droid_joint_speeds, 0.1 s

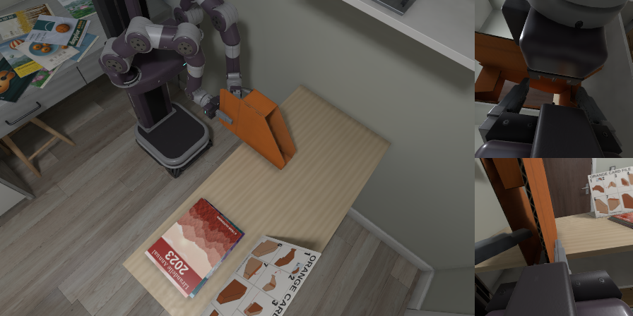R joints -37 47 30 109 37 -95 3, 512 -13 84, 100 1 1, 1 -100 1, 7. L joints 0 21 75 75 -46 -84 -83, 503 31 74, 70 -71 -1, -1 0 -100, 94. Torso joints 620. Base. Camera 902 -545 1013, -24 39 -89, 75 65 9

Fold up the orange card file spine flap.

[0.00, 0.00, 0.00, 0.00, 0.00, 0.00, 0.00, 1.00, -0.04, 0.32, -0.24, -0.35, 0.01, 0.20, 0.20, 0.00, 0.000, 0.000, 0.000, 0.00]
